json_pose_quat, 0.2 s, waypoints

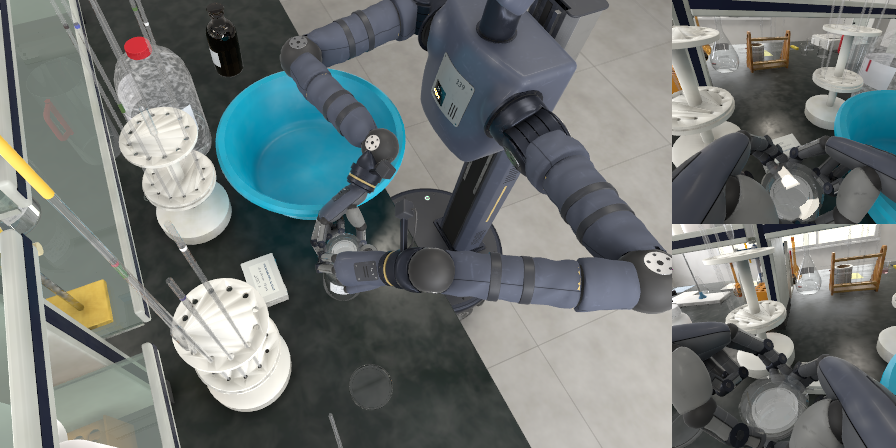R 476 236 144, 12 69 -72, 99 -17 0, 48, tips 16 16 124, 22 79 125, 6 78 125, -10 40 62, -21 40 56. L 478 248 171, -10 -61 -78, -99 15 1, 60, tips 15 -13 125, 22 -92 125, 6 -85 125, -10 -41 62, -22 -40 56. Camera 655 622 997, -19 -46 -87, -92 38 0
{"right": {"position": [0.476, 0.236, 0.144], "rotation": [0.240, -0.708, -0.598, -0.289], "gripper": 0.048, "thumb": [0.016, 0.016, 0.124], "index": [0.022, 0.079, 0.125], "middle": [0.006, 0.078, 0.125], "ring": [-0.010, 0.040, 0.062], "little": [-0.021, 0.040, 0.056]}, "left": {"position": [0.478, 0.248, 0.171], "rotation": [0.254, 0.619, -0.713, 0.210], "gripper": 0.060, "thumb": [0.015, -0.013, 0.125], "index": [0.022, -0.092, 0.125], "middle": [0.006, -0.085, 0.125], "ring": [-0.010, -0.041, 0.062], "little": [-0.022, -0.040, 0.056]}}

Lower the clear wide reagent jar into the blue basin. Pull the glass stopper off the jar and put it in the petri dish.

{"right": {"position": [0.476, 0.238, 0.145], "rotation": [0.242, -0.705, -0.602, -0.286], "gripper": 0.033, "thumb": [0.018, 0.050, 0.114], "index": [0.022, 0.060, 0.121], "middle": [0.006, 0.059, 0.120], "ring": [-0.010, 0.040, 0.059], "little": [-0.021, 0.039, 0.054]}, "left": {"position": [0.477, 0.246, 0.174], "rotation": [0.257, 0.615, -0.716, 0.207], "gripper": 0.044, "thumb": [0.016, -0.024, 0.124], "index": [0.023, -0.082, 0.126], "middle": [0.006, -0.083, 0.124], "little": [-0.021, -0.039, 0.056]}}
